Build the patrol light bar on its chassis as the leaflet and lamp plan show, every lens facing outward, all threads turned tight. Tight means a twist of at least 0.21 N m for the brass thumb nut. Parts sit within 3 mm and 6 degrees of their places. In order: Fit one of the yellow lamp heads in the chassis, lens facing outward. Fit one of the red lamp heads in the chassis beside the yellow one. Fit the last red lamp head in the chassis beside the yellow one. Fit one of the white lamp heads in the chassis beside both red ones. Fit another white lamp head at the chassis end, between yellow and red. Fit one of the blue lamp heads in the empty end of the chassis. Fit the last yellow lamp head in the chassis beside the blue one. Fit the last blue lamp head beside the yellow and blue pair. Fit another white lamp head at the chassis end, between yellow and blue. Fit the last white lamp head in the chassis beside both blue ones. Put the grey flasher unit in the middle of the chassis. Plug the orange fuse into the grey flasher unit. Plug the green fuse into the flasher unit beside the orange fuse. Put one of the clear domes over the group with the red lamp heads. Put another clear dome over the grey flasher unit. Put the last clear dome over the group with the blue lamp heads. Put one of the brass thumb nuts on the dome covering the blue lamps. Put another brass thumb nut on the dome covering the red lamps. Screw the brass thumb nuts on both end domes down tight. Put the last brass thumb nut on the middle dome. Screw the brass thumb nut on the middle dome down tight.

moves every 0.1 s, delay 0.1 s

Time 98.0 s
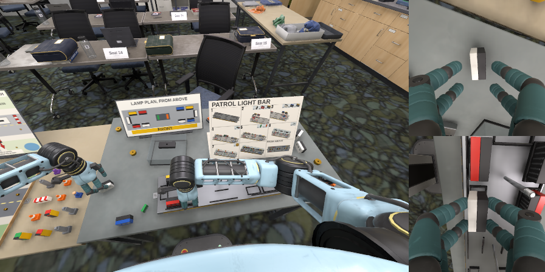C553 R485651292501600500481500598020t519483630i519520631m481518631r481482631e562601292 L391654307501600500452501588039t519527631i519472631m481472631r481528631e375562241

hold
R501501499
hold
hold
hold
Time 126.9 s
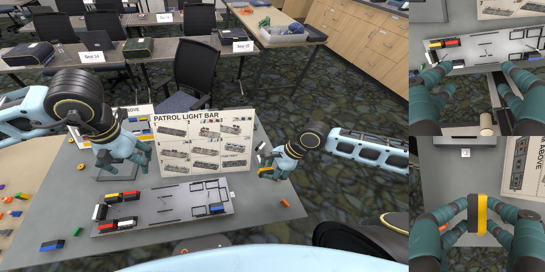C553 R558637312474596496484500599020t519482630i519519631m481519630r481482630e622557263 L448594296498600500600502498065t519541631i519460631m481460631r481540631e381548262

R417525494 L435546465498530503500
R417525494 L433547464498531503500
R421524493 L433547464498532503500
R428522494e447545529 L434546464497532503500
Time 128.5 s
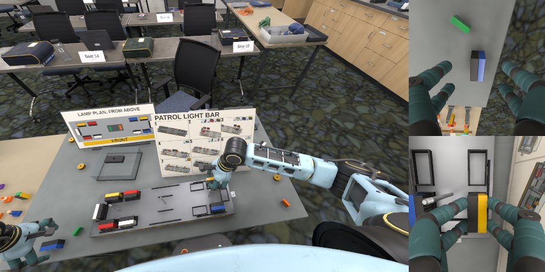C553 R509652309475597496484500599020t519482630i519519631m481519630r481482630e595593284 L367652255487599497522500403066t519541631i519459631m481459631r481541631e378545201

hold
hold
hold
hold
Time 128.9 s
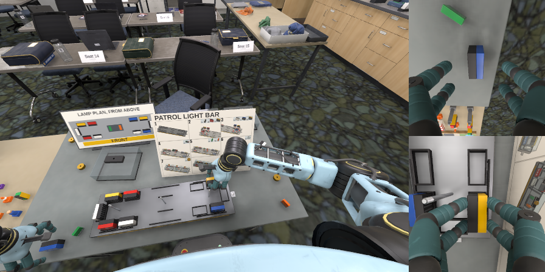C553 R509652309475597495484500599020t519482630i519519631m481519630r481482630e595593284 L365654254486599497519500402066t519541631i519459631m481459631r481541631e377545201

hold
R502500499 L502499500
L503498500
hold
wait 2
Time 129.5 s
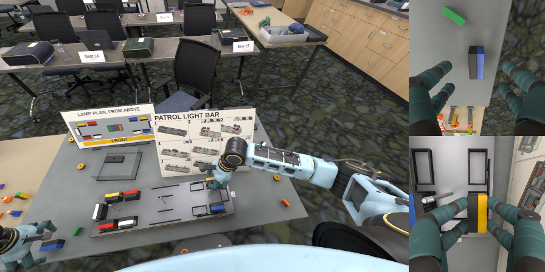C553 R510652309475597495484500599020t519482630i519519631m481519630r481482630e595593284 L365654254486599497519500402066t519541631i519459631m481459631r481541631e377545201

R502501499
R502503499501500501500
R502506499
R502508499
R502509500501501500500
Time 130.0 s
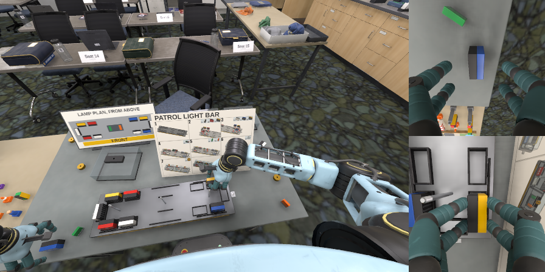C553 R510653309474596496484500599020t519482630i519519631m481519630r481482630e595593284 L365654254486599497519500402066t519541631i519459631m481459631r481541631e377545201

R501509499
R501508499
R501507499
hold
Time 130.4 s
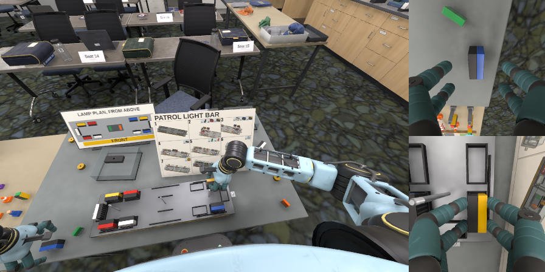C553 R510657309474597497485499599020t519482630i519519631m481519630r481482630e595594283 L365654254486599497519500402066t519541631i519459631m481459631r481541631e377545201

hold
hold
L501504500t500493501i500506500m500505500r500494500
L501509500t500487501i500512500m500512500r500488500
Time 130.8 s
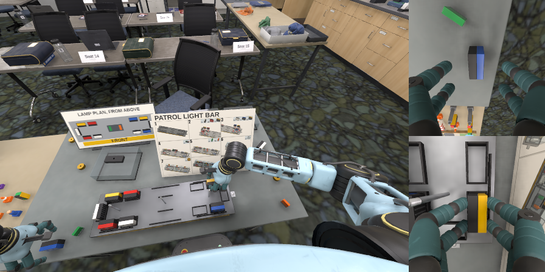C553 R510657309474597497485499599020t519482630i519519631m481519630r481482630e595594283 L365654254486599497519500402066t519541631i519459631m481459631r481541631e377545202

L500516500t500488500i500512500r500488500
R501501499 L500521500t500488500i500512500m500512500r500488500
L501521500t500487500i500512500m500512500r500488500
L501516500t500488500i500512500m500513500r500488500
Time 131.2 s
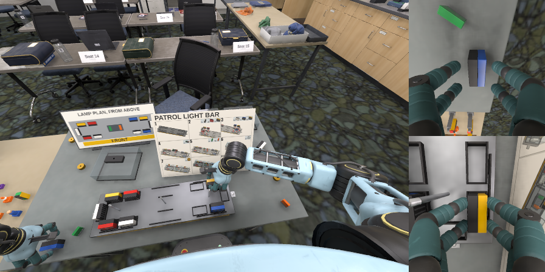C553 R510657309474597497485499599020t519482630i519519630m481519630r481482630e595594283 L365659255486599497519500402038t519526631i519472631m481471632r481528631e376547205

L501509499t500494500i500511500m500512500r500489500
L502504499500500500500t500496500i500505500m500506500r500495500
Lt500497499i500504499m500503499r500497499
Rt500512495m500485495r500515495 L501501499t500491497i500511496m500510496r500490496
Lt500487495i500519492m500518492r500483493
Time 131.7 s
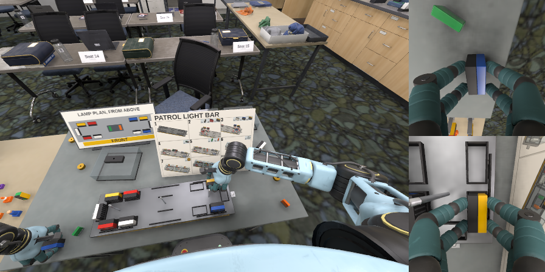C553 R510657309474597497485499599020t519482630i519519631m481519630r481482630e595594283 L365663255486599497519500402022t519518632i519479632m481481632r481520631e375549208

Lt500486494i500521491m500520491r500481492
hold
Lt500487495m500519492
Li500520492r500482493
hold
R501500499
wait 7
Rt500508497i500487495m500489496r500510496 L502493500
Rt500502499i500496499m500497499r500503499 L504485501500498500500
Rt500499500i500501500m500501500r500499500 L511472507501493500500
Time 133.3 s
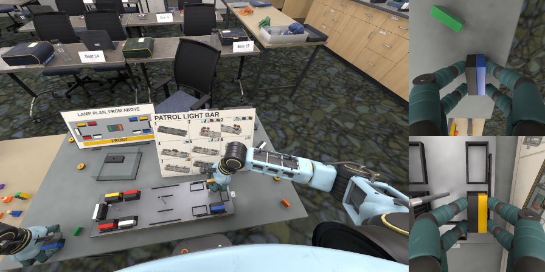C553 R510657309474597497485499599020t519483630i519519631m481519630r481482630e595594283 L365662255487599497519500402020t519516631i519480631m481482631r481518631e375549208

R502500500t500497500i500503500m500503500r500497500 L520463514502486499500
R503493501500499500500t500497500i500503500m500503500r500497500 L533458524503476498500
R506483504501498500500 L544458533504468498500
R513466509501496499500t500498500i500502500r500498500 L553459540505461497500
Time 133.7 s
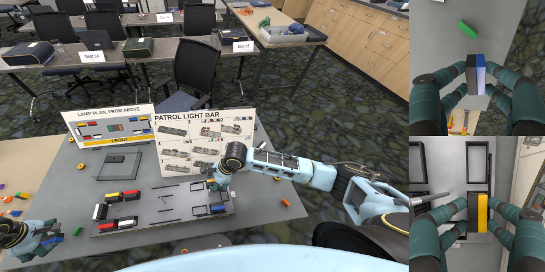C553 R510657309474597497485499599026t519479630i519522631m481522630r481479630e595594283 L370652259488599497532501405020t519516631i519480631m481482631r481518631e376546204

R521453516502494498500 L558461543505458497500
R531444524503491497500 L560461545504456497500
R540440531503489496500t500499500m500501500r500499500 L561461545504455497500
R547440536503487495500t500498501r500499501 L561462545503455497500
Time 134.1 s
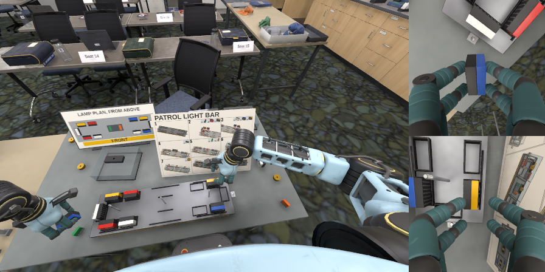C553 R516644314476597498479497598030t519478630i519524631m481523630r481477630e599588285 L388639273492600498571504430020t519516631i519480631m481482631r481518631e375549209

R550440539503486494500i500501500m500502501r500499501 L561462545503456496500
R552442540503485494500r500499501 L562463544503456496500
R553445542503484493500r500499500 L562466542502455496500e500509563
R557454544503483493500 L564476537502454496500
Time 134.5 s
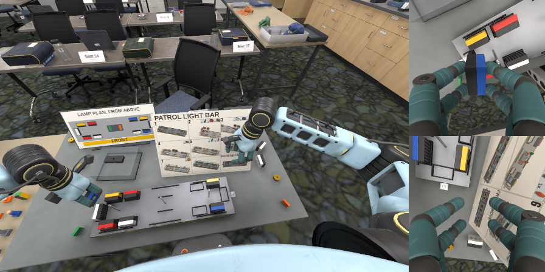C553 R531624327482598498464495593032t519476631i519524631m481524631r481476631e606577286 L408627288496600498596503474020t519516631i519480631m481482631r481518631e372554225

R560463547503482493500 L565487531501454496500
R564475549503481492500 L569504522501453496500
R565484551503481492500 L572517515500452496500
R563496549502482492500 L575528510500451495500
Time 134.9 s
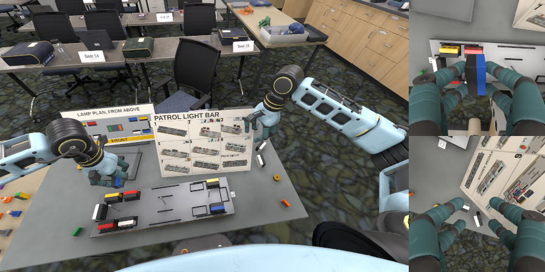C553 R551611342490599499446495584033t519476631i519525631m481525631r481475631e608569287 L429621299501600499597499526020t519516631i519480631m481482631r481518631e375557246

R557508544502484493500 L576533507499451495500
R543528533502487494500 L576535506499451495500e539529551
R529548521502491495500 L576536505498451494500
R516566511 L575536504498451494500
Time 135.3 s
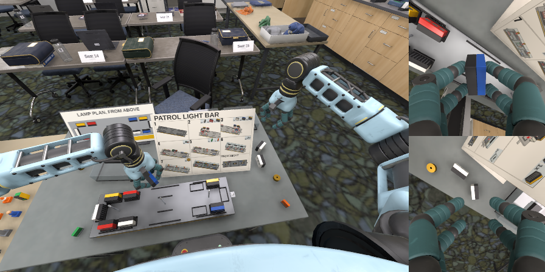C553 R569613357497600499431499572033t519476631i519525631m481525631r481475631e606568289 L454631303505600499568497573020t519516631i519480631m481482631r481518631e385565265

R507577504501498498500e491521500 L574537504498452494500
R502580500e488524501 L568537504497455495500
R500575498e487523501 L560535503497461495500
R500560498 L545529502498470496500
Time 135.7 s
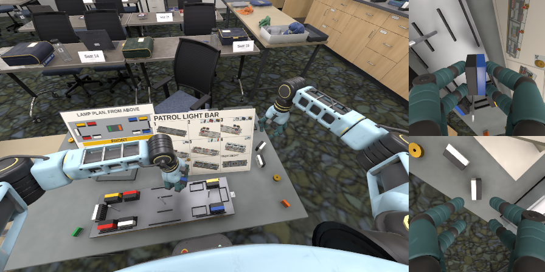C553 R573636360499600499428500569033t519476631i519525631m481525631r481475631e603574290 L478643305510599500520498598020t519516631i519480631m481482631r481518631e402577277

R499542498 L530522501499480497500
R499523498 L515514500500489498500
hold
R499503498
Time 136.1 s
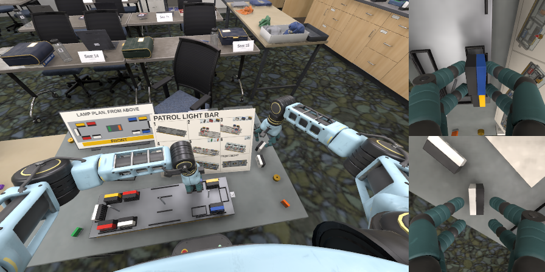C553 R573653360499600499428500569033t519476631i519525631m481525631r481475631e599579290 L491651306513599501492500600020t519516631i519480631m481482631r481518631e412584280

hold
hold
hold
hold
hold
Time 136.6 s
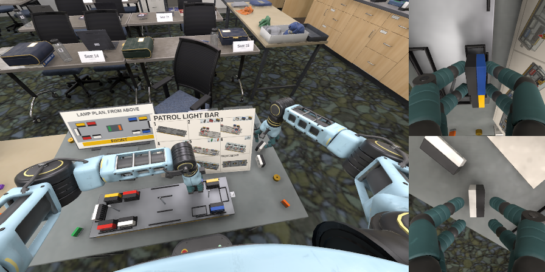C553 R574654360500600500428500569033t519476631i519525631m481525631r481475631e599580290 L491652306514599502491500600020t519516631i519480631m481482631r481518631e413585280

R497498498 L498500498
L497500498
hold
hold
hold
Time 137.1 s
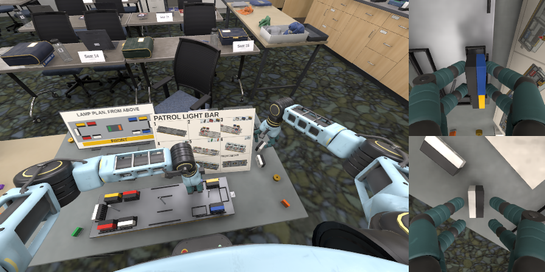C553 R573653360500600500428500569033t519476631i519525631m481525631r481475631e599580290 L491652306514599502491500600020t519516631i519480631m481482631r481518631e412585280

L499501499
L498502499
L498505499
L498507499
L498509499
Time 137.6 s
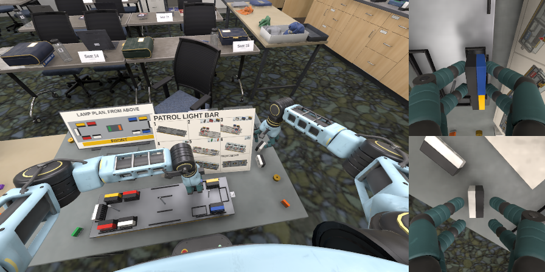C553 R573653360500600500428500569033t519476631i519525631m481525631r481475631e599580290 L491653306514599502491500600020t519516631i519480631m481482631r481518631e412585279

L499509498
L499508498
L499507499
L499504499
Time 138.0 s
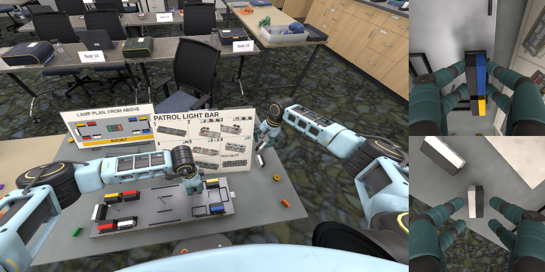C553 R573653360500600500428500569033t519476631i519525631m481525631r481475631e599580290 L490656306514599502491500600020t519516631i519480631m481482631r481518631e412586279

hold
hold
R499503499t500497500i500503500m500503500r500497500
R499508499
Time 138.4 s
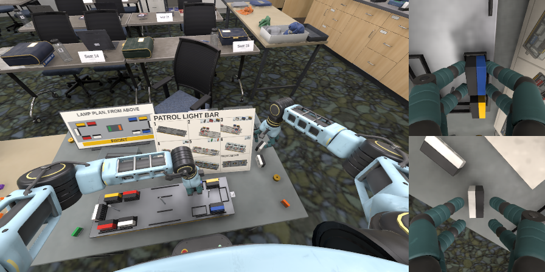C553 R573654360500600500428500569033t519475631i519525631m481525631r481475631e599580290 L490657306514599502491500600020t519516631i519480631m481482631r481518631e413587279

R499516498m500502500
R500521498
R500520498
R500516498
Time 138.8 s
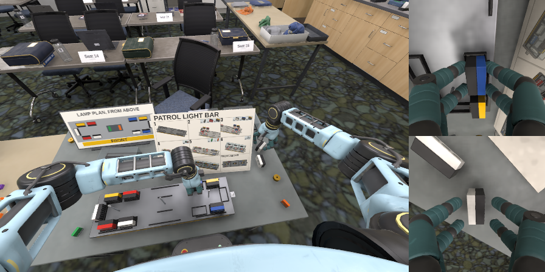C553 R573659360500600499428500569039t519473631i519527631m481527631r481473631e598581290 L490657306514599502491500600020t519516631i519480631m481482631r481518631e413587279

R499509499
R499504499
hold
hold
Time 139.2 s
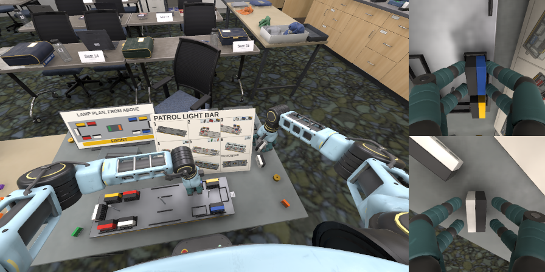C553 R573662360500600500428500569039t519473631i519528631m481527631r481472631e596583290 L490657306514599502491500600020t519516631i519480631m481482631r481518631e413587279

hold
R499499499500499500500t500506500i500495500m500494500r500506500
Rt500512500i500489500m500488500r500512500
Rt500511500i500489500
Rt500502499i500496499m500495499r500504499
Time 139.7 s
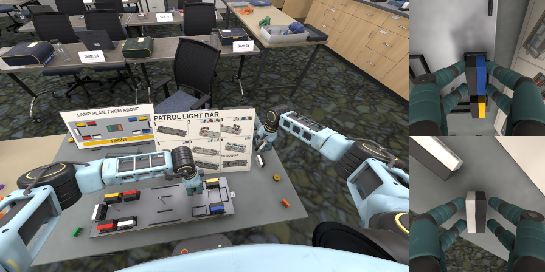C553 R573663360500600500427500569025t519480631i519521631m481520631r481479631e596583291 L490657306514599502491500600020t519516631i519480631m481482631r481518631e413587279

Rt500505498i500490497m500490496r500509497
Rt500510495i500483493m500483492r500517493
Rt500512495i500482493m500481492r500519492
hold
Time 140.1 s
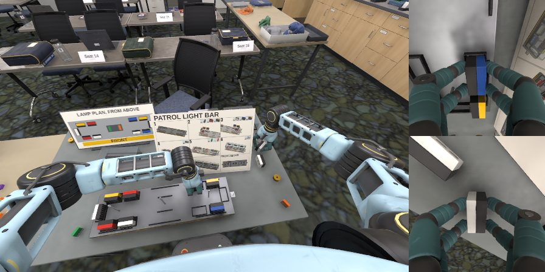C553 R573663360500600500427500569021t519482630i519519630m481518631r481481631e596583291 L490657306514599502491500600020t519516631i519480631m481482631r481518631e413587279

Rt500511496
Lt500488496i500521492m500519493
R500494498 Lt500494498i500511496m500510497r500491497
R500486498 Lt500499500i500499500m500500499r500499500
R499473494500498500500 Lt500502500i500498500m500498500r500502500
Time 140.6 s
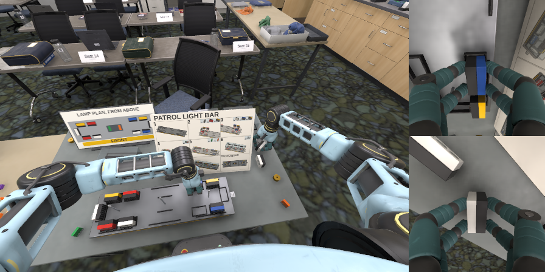C553 R573662360500600500427500569020t519482630i519519630m481518631r481481630e596583290 L490657306514599502491500600021t519517631i519480631m481481631r481519631e413587279

R498459485500493500500 Lt500504500i500496500m500496500r500504500
R497451470500486500500 L497499498t500510500i500492500m500492500r500509500
R496450452500477500500 L493495498500500501500t500510500m500492500r500509500
R492456437500471500500 L483487497500500502500t500506500i500497500m500495500r500505500
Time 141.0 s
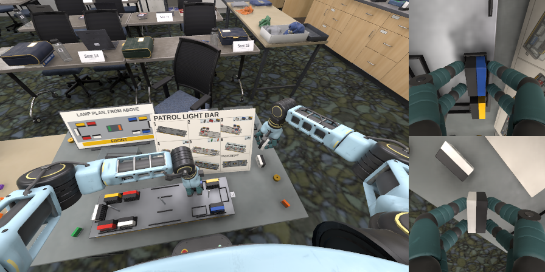C553 R573649354500600500421499561020t519482630i519519630m481518631r481481630e603579287 L490657306514599501491500600034t519524631i519474631m481475631r481525631e412587278

R484465429499468500500 L471478497499500504500
R470478429498469500500 L458468496499500505500
R455492435498472500500e509491489 L447459495499500506500
R442504441498475500500 L442456495499500507500
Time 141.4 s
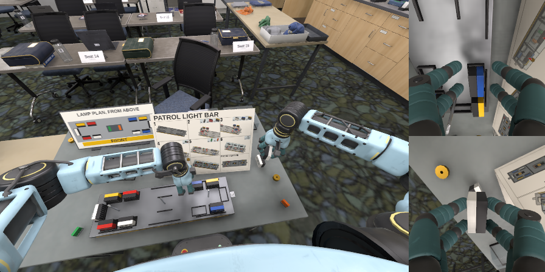C553 R566639333500600501405500531020t519482630i519519630m481518631r481481630e615570276 L480650305510600501491500600040t519528631i519472631m481472631r481528631e406583278

R433511445498478500500 L443457495499500507500
R428515447499480501500 L452464495499501507500
R427517449499481501500 L464473496
R429518452499482501500 L477482497499500504500
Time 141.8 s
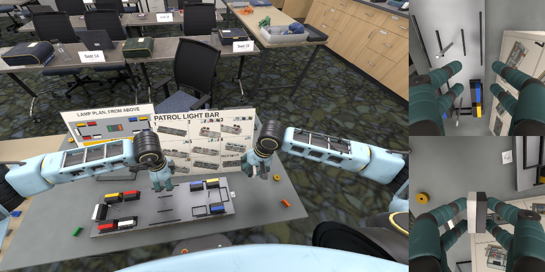C553 R545642315500600500400500506020t519482630i519519630m481518631r481481630e613574278 L463636304503600501491499600040t519528631i519472631m481472631r481528631e394574272

R434521455499483501500 L488490498
R445521462500486501500
R460518472500489501500
R475513482
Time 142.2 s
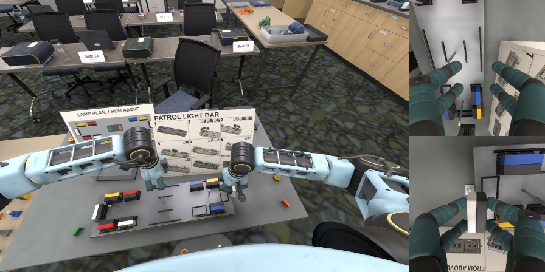C553 R524650301500600500401500487020t519482630i519519630m481518631r481481630e600587284 L459633303500600500491500600040t519528631i519472631m481472631r481528631e390571269

hold
hold
hold
hold
hold
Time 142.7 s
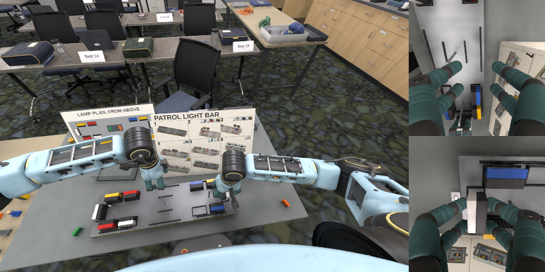C553 R520652298499600499401499483020t519482630i519519630m481518631r481481630e595591285 L459633303500600500491500600040t519528631i519472631m481472631r481528631e390571270

hold
R501500499
L501500499
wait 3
R500501500
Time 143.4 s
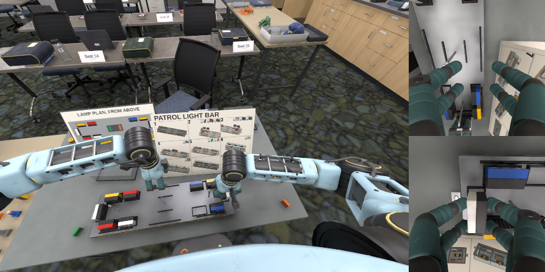C553 R520652298499600499401499483020t519482630i519519630m481518631r481481630e595591285 L459633303500600500491500600040t519528631i519472631m481472631r481528631e391571270

R500503500 L500499499
R501506499
R501508499500499500500t500510497
R501509499
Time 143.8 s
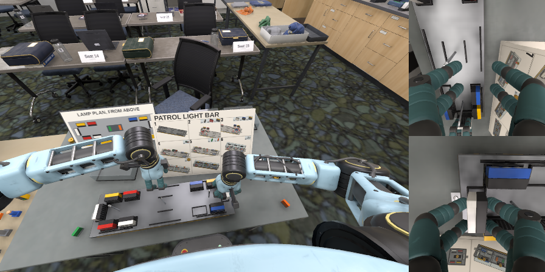C553 R520654298499600499401499483020t519482630i519519630m481518631r481481630e595591285 L459633303500600500491500600040t519528631i519472631m481472631r481528631e391571270

R500510499
R500509498
R500507499
R500504499
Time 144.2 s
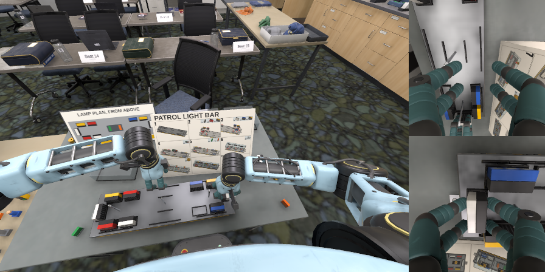C553 R520657298500600499402499483020t519482630i519519630m481518631r481481630e595592284 L459633304500600500491500600040t519528631i519472631m481472631r481528631e391571270

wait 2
Rt500508498i500487495m500487495r500514495
Rt500503500i500495499m500495499r500505499
Rt500499500i500501500m500501500r500499500
R500499499t500497500i500503500m500503500r500497500
R501493500t500495500i500505500m500505500r500495500
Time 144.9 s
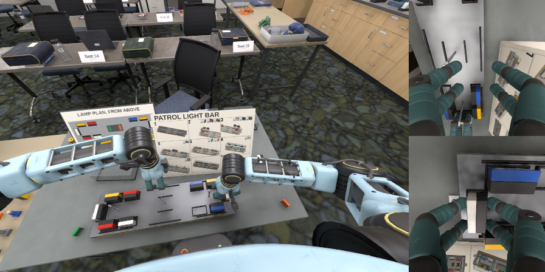C553 R520657298499600499402499483023t519481631i519520631m481519631r481480631e595593284 L459633303500600500491500600040t519528631i519472631m481472631r481528631e391571270

R504484502t500482500i500518500m500519500r500482500
R513473509500501501500t500480500i500520500m500521500r500480500
R524465518500501502500i500516500r500484500
R539464531500502503500t500493500m500508500
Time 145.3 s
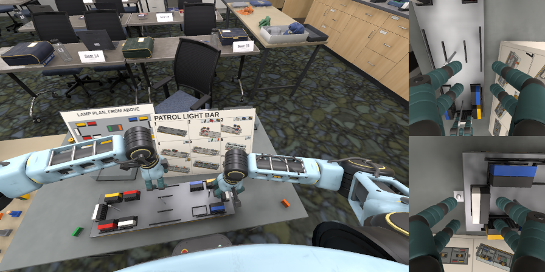C553 R523652300499600499401499483057t519463631i519536631m481536631r481464631e597591284 L459633303500600500491500600040t519528631i519472631m481472631r481528631e391571270

R551467541500502504500m500503500
R560472549500502505500
R565477553500502505500
R567482554500503505500
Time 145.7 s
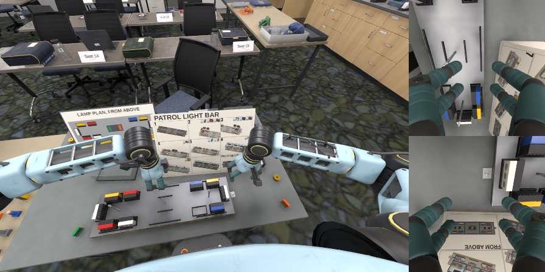C553 R539641314494600499401494485066t519459631i519541631m481541631r481459631e608579281 L459633303500600500491500600040t519528631i519472631m481472631r481528631e390571270

R566487554500503505500
R561497550500503504500
R554509544500503503500
R540527532500502502500e497504503
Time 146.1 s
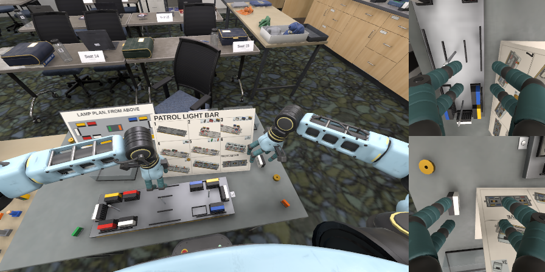C553 R560638332488599498401488488066t519459631i519541631m481541631r481459631e615569276 L459633303500600500491500600040t519528631i519472631m481472631r481528631e390571270

R526540520501501501500e493511506
R513541509e492512507
R505534502
R500521499
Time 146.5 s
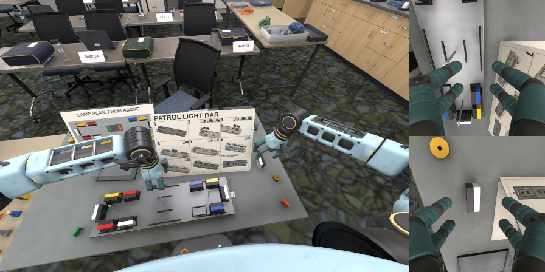C553 R569650339486599498402486490066t519459631i519541631m481541631r481459631e614572276 L459633303500600500491500600040t519528631i519472631m481472631r481528631e390571270

hold
hold
R499501498500500500500
hold
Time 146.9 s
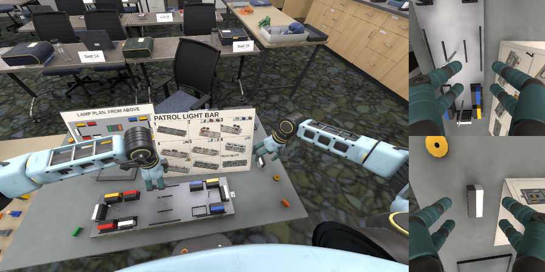C553 R569654339486599499402486489066t519459631i519541631m481541631r481459631e613573277 L459633303500600500491500600040t519528631i519472631m481472631r481528631e390571270

hold
R499503498t500512500i500488500m500488500r500512500
R499508498500501500500
R499516498t500512500i500488500m500488500r500512500
